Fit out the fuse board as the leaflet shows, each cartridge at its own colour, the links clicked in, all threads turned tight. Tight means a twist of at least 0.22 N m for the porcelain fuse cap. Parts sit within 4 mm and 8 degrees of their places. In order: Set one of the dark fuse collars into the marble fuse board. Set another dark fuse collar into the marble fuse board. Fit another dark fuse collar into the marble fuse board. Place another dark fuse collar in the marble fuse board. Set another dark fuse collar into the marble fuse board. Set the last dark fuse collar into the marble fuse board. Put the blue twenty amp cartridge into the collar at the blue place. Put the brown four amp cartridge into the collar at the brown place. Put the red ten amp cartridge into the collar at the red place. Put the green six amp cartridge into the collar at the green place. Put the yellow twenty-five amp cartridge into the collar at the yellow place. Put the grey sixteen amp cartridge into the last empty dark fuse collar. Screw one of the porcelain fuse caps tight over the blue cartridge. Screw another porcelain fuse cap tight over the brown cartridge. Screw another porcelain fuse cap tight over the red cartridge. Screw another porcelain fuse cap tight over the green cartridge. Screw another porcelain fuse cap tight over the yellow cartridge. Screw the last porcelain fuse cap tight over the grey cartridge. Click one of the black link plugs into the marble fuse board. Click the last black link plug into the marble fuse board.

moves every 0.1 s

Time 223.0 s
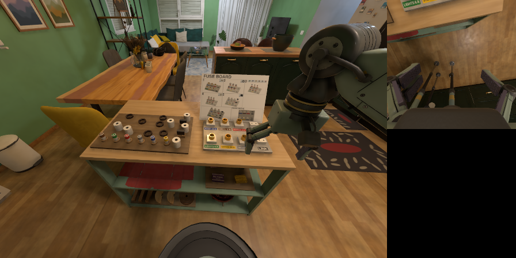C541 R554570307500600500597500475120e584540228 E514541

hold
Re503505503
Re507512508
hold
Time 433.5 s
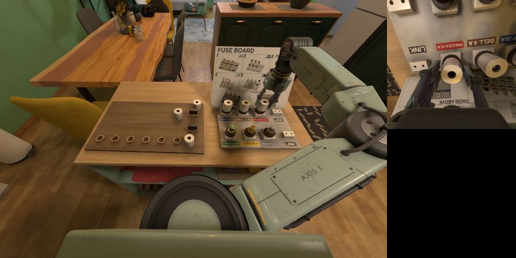C553 R588609373500600500400500503050e581552283 E501553

R500500500500440500500
R500500500500441500500
R500500500500442500500
R500500500500441500500
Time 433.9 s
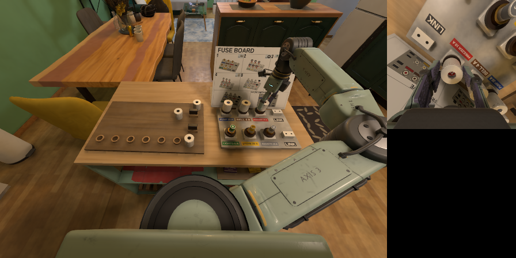C553 R588609373500600500431500427050e582555283 E501553

R500500500500441500500
R500500500500442500500
R499500500500441500500
R500500500500441500500
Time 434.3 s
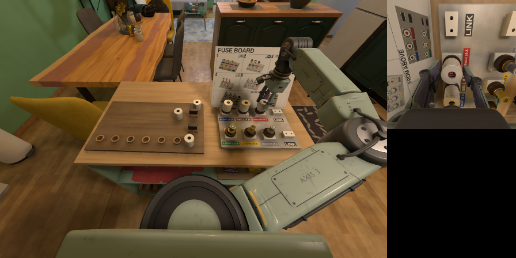C553 R587608373500600500508500400050e582557283 E501553

R500500500500441500500
R500500500500446500500
R500500500500465500500
R500500500500485500500
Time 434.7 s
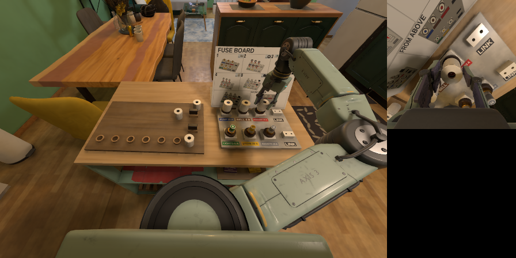C553 R588608373500600500565500424050e583558283 E501553

hold
hold
R500500500500506500487
R500500500500514500500
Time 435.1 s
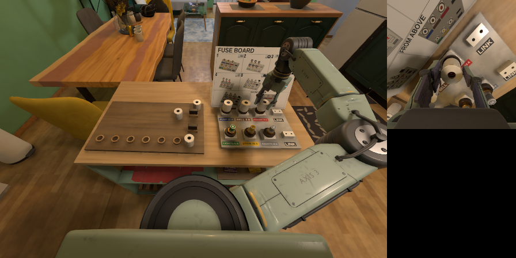C553 R588608373500600500561500421048e583558283 E501553

R500500500500532500500
R500500500500550500500
R499500500500559500500
R499500501500561500500
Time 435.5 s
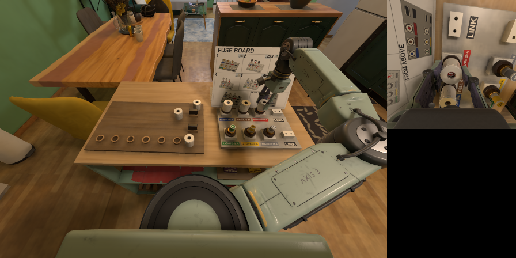C553 R588609373500600500497500400041e582557283 E501553

R499500501500561500494
R500500501500561500500
R500500501500561500500
R500500501500560500500
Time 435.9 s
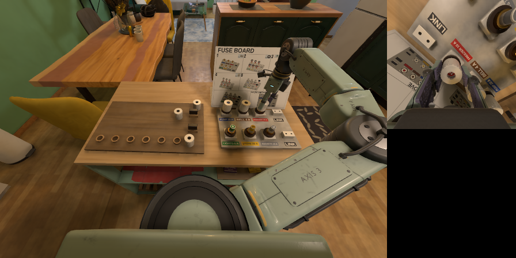C553 R588609372500600500421500439041e582555283 E501553

R500500501500560500500
R500500501500560500500
R500500501500560500500
R500500501500560500500
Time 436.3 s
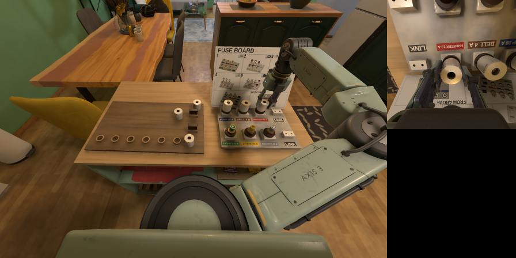C553 R587609372500600500402500519041e582552282 E501553

R500500501500561500500
R500500501500560500500
R500500501500561500500
R501500501500561500500
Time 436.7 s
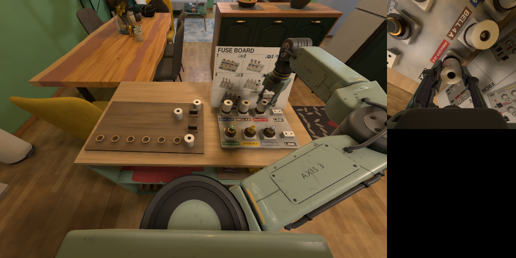C553 R587609373500600500452500587041e581549282 E501553

R501500501500561500500
R501500501500560500500e498494501
R501500500500561500500
R500500500500561500500
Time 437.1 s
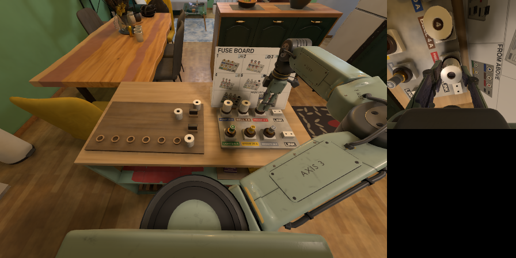C553 R587609373500600500535500594041e580546282 E501553

R500500500500560500500
R500500500500557500500
R500500500500537500500
R500500500500515500500
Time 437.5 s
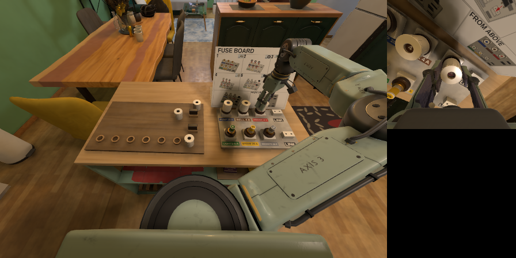C553 R587609373500600500583500555041e578542283 E501553

hold
hold
R500500500500495500510
R500500500500486500509
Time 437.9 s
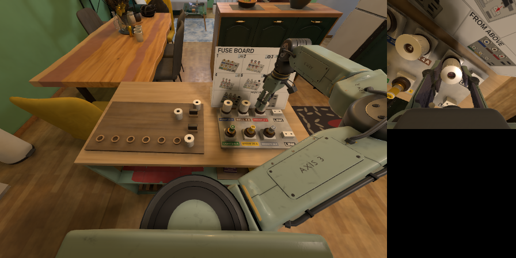C553 R587609373500600500582500558044e578542283 E501553

R500500500500468500500
R500500500500450500500
R500500500500442500500
R500500500500440500500
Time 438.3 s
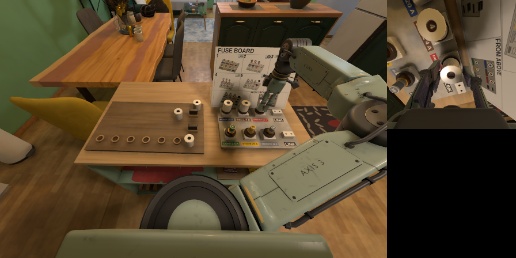C553 R587609373500600500525500597050e579545283 E501553

R500501500500440500500
R500500500500440500500
R500500500500439500500
R500500500500439500500
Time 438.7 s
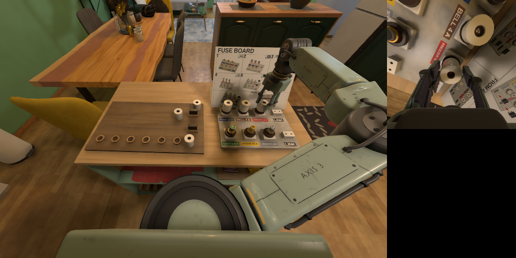C553 R587609373500600500443500582050e581549283 E501553

R500500500500440500500
R500500500500439500500
R500500500500439500500
R500500500500440500500
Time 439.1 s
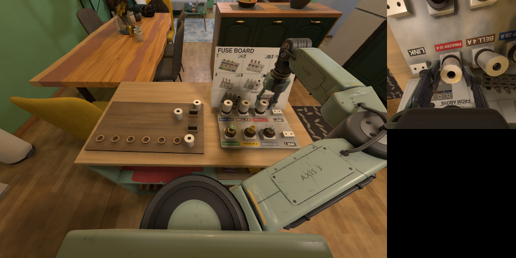C553 R587609373500600500401500510050e582552283 E501553

R500500500500440500500
R500500500500439500500
R500500500500439500500
R500501500500439500500
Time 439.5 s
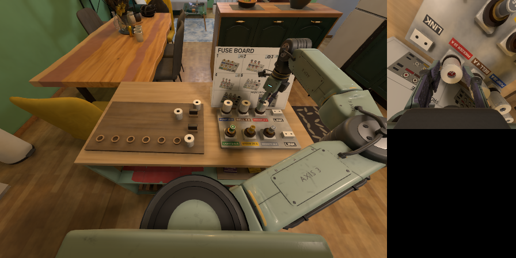C553 R587609373500600500428500431050e582555283 E501553

R500500500500439500500
R500500500500440500500
R500500500500439500500
R500500500500439500500
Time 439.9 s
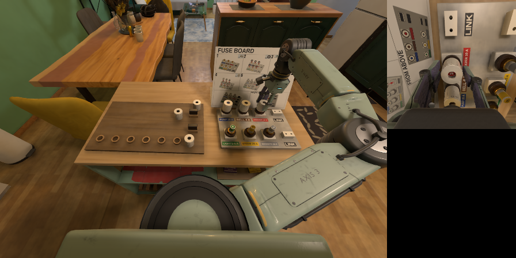C553 R587609373500600500506500400050e582557283 E501553

R500500500500440500500
R500500500500443500500
R500500500500463500500
R500500500
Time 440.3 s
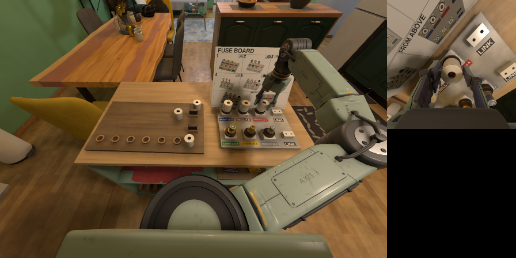C553 R587609373500600500565500424050e583559283 E501553

R500500500500498500500
hold
R500500500500501500487
R500500500500506500500
R500500500500514500500
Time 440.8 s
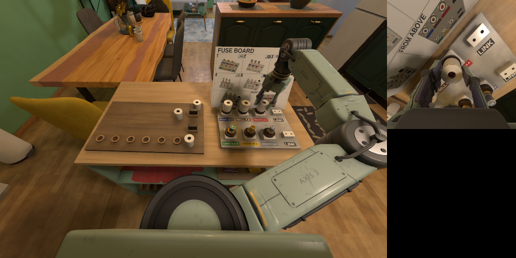C553 R587609373500600500563500422042e583559283 E501553

R500500500500532500500
R500501500500549500500
R500501500500558500494
R500501500500560500500
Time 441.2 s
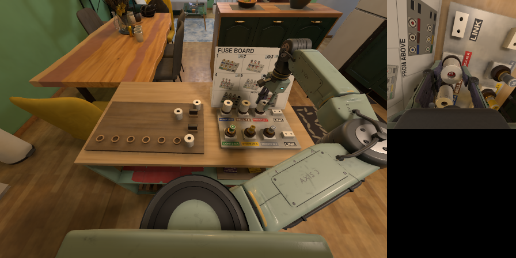C553 R588609373500600500518500402041e583557283 E501553

R500501500500560500500
R500501501500560500500
R500501501500561500500
R500501501500561500500
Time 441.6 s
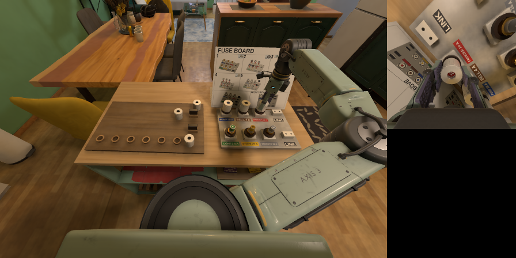C553 R588610373500600500429500429041e582555283 E501553

R500501501500562500500
R500501501500562500500
R500501501500561500500
R500501501500561500500
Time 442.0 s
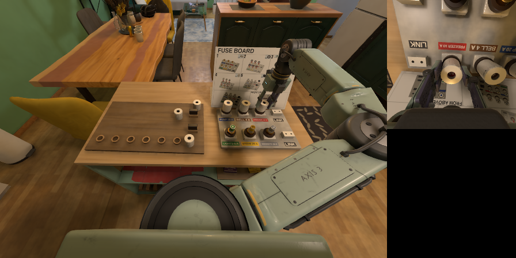C553 R588610373500600500400500508041e582553283 E501553

R500501501500561500500
R500501501500561500500e499497500
R500501501500562500500
R500501501500561500500
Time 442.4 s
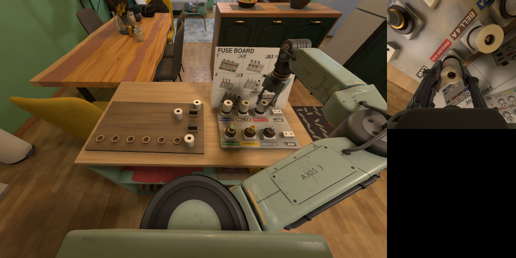C553 R587610373500600500442500581041e581550282 E501553

R500501501500561500500
R500501501500561500500
R500501501500561500500
R500501501500561500500
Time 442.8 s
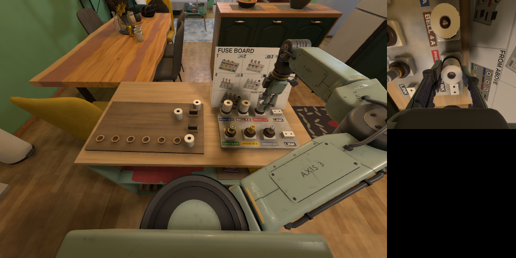C553 R587610373500600500524500597041e580547283 E501553

R500501501500561500500
R500501501500556500500
R500500500500537500500
R500500500500515500500
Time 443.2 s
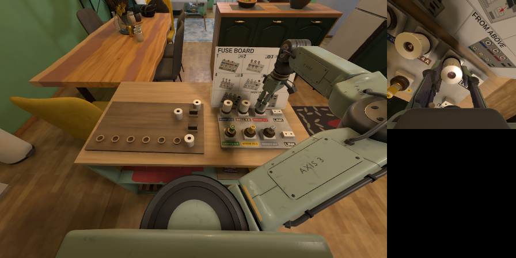C553 R587610373500600500583500555041e578543283 E501553

R500500500500503500500
hold
hold
R500500500500494500510
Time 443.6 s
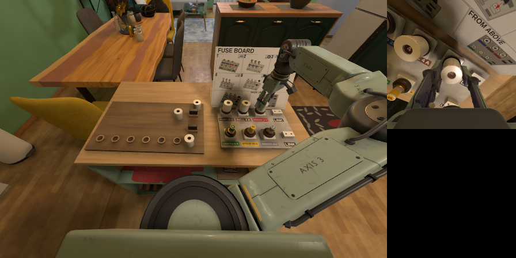C553 R587610373500600500585500553041e578543283 E501553

R500500500500485500509
R500500500500468500500
R500500500500451500500
R501501500500441500500
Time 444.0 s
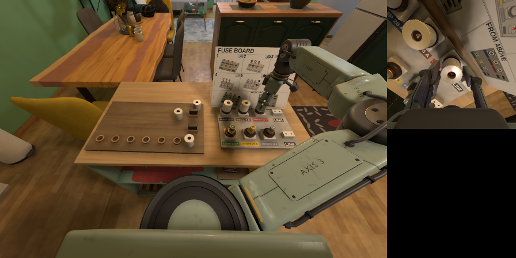C553 R587610373500600500555500584050e579545283 E501553

R500501500500440500500
R500500500500439500500
R500500500500438500500
R501500500500439500500
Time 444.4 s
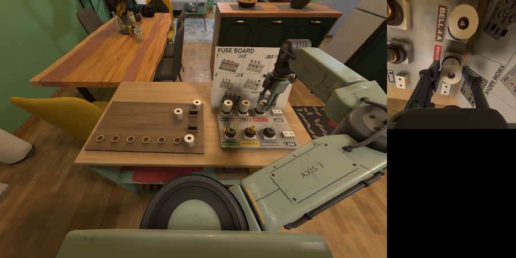C553 R587610373500600500472500596050e581549282 E501553

R500500500500440500500
R500500500500440500500
R500500500500440500500
R500500500500440500500
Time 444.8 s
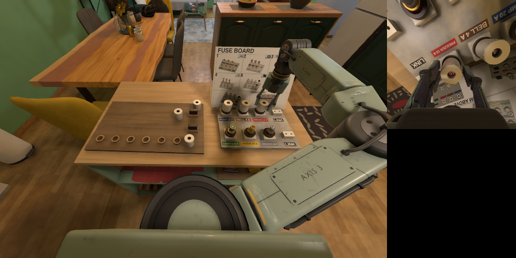C553 R588610373500600500409500541050e582552283 E501553

R500500500500439500500
R500500500500439500500
R500500500500440500500
R500501500500440500500
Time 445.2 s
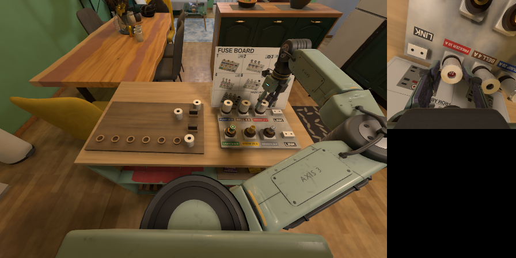C553 R588610373500600500409500457050e582555283 E501553

R500501500500439500500
R500500500500439500500
R500500500500439500500
R500500500500439500500
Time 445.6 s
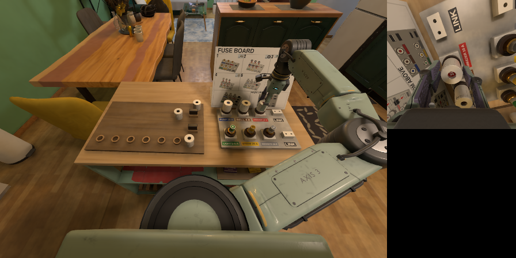C553 R588610373500600500473500404050e583557283 E501553

R500500500500439500500
R500500500500439500500
R500500500500444500500
R500500500500463500500
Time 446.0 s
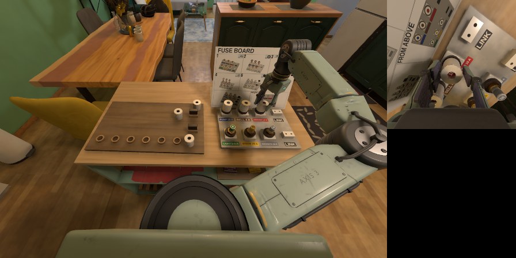C553 R588610373500600500555500416050e583559283 E501553

R500500500500485500500
hold
hold
R500500500500506500487
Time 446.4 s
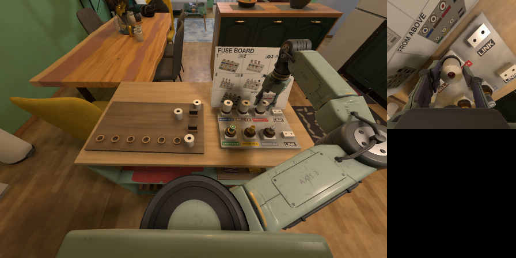C553 R588610373500600500566500425050e583559283 E501553

R500500500500515500500
R500500500500533500500
R500500500500551500500
R500500500500560500500
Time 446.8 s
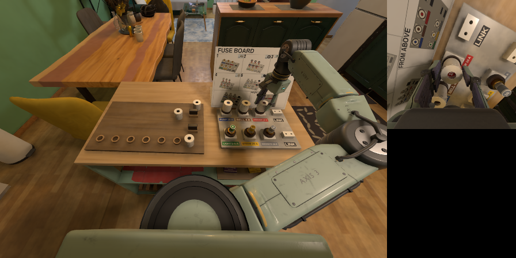C553 R588610373500600500527500404044e583558283 E501553

R500500500500561500500
R499500501500562500500
R499500501500563500500
R499500501500561500494
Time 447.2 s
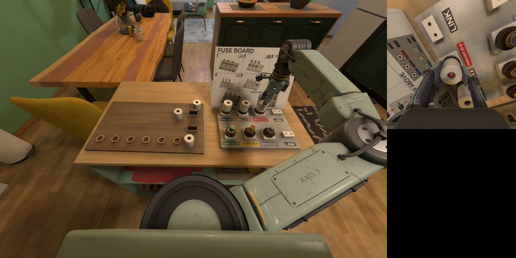C553 R588610372500600500443500418041e582556283 E501553

R500500501500562500500
R500500501500562500500
R500500501500563500500
R500500502500561500500
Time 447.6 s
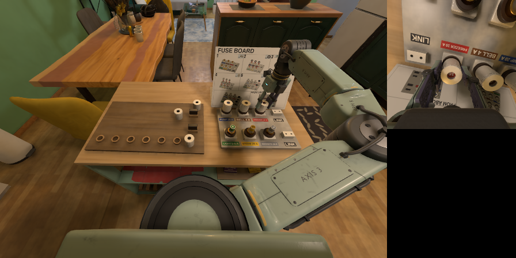C553 R588610372500600500400500492041e582554282 E501553

R500500502500562500500
R500500501500562500500e499496500
R500500501501562500500
R501500501501562500500
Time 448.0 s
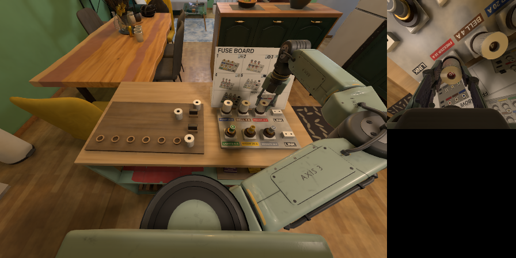C553 R587610372500600500431500572041e581551282 E501553

R501500501500561500500
R501500501500562500500
R501500501500562500500
R501500501500563499500
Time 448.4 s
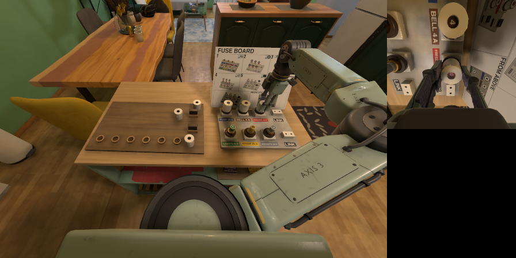C553 R587611373499600500511500599041e580548283 E501553

R501500500500560499500
R501500500500551500500
R499500501500541500500
R499500501500530500500
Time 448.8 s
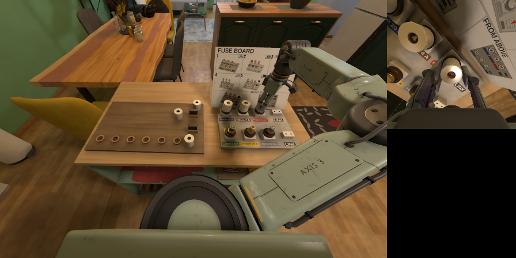C553 R588611373500600500573500568042e579544283 E501553

R500500500500520500505
R500500500500511500504
hold
R499500501
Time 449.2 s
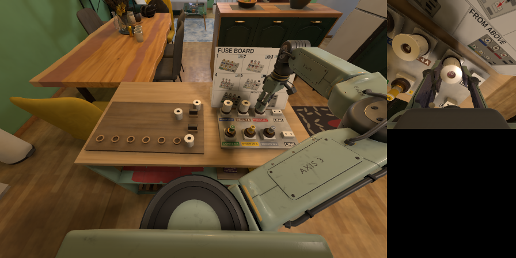C553 R588611372500600500584500554041e579543283 E501553

hold
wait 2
R499500501501512500500
R499500501501523500500
R499500502500523501500
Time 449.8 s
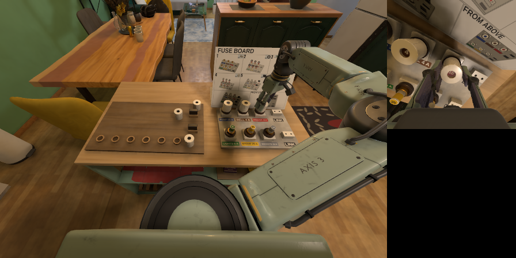C553 R587611372501600500591499541042e578542283 E501553

R500500501500517501500
R500500500500510500500
hold
hold
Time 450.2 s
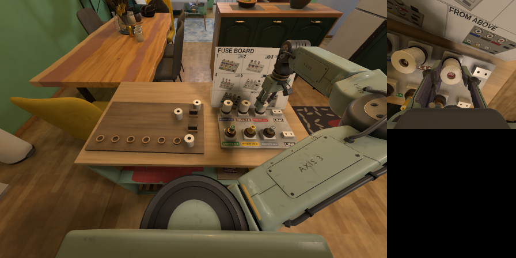C553 R588611373500600500596500527041e578542283 E501553

R500500500500501500515
hold
hold
hold
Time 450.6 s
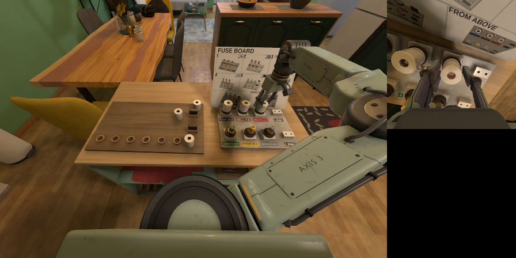C553 R588611373500600500596500527053e578542283 E501553

hold
hold
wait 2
R500492500
R499481500
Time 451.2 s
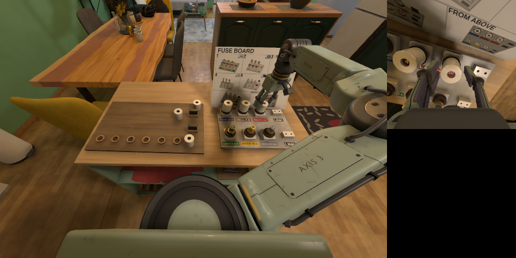C553 R588610373500600500596500526056e578541283 E501553

R497463500
R492452499500498500500e492483499
R474458499500486500500e497492498
R455472498500472500500e500498497
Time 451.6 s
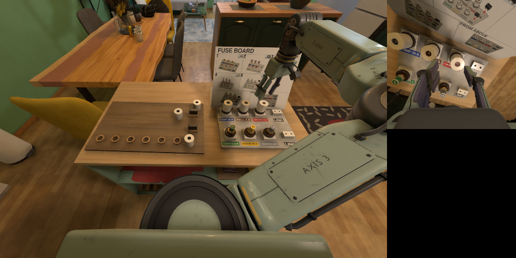C553 R580592373500600500592500539056e575536282 E501553

R451490498499460500500e505511501
R456499498499453500500e506516504
R461504499500450500500e505515505
R463504499500448500500
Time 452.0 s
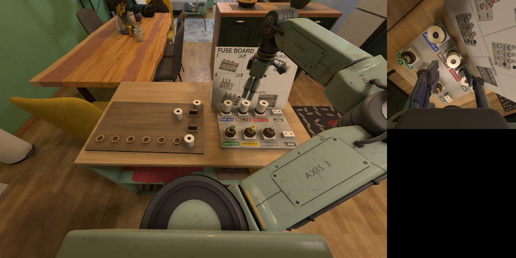C553 R562591372501600501549499587056e577540283 E501553

R464504498500448500500
R464504498499449501500
R464504498499449501500
R465503499500449500500
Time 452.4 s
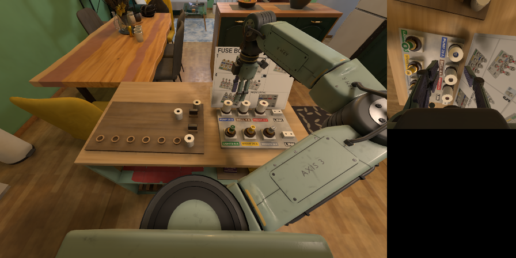C553 R549592371500600500486500599056e577544286 E501553

R465503499500449500500e496504511
R465503499500450500500e495504512
R464503498500449501500
R464503498500449501500
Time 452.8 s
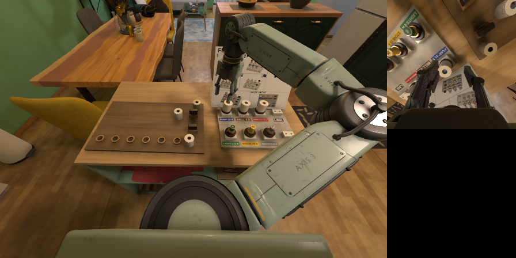C553 R533593371500600500418500557056e576546291 E501553

R464503498500449500500
R465503499500450500500
R465503499500450500500
R465503499500449500500
